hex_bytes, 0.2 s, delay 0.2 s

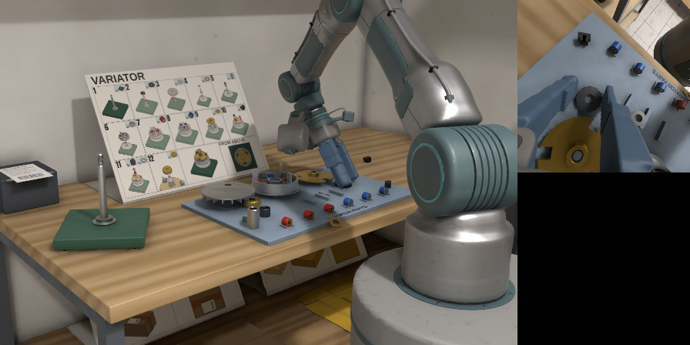R 200 432 1400, 42 85 -32, -45 -11 -89, 42. Base. Camera 460, 0 28 96, 100 -1 0

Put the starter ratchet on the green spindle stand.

7FC8077F6800800800AAE800800800
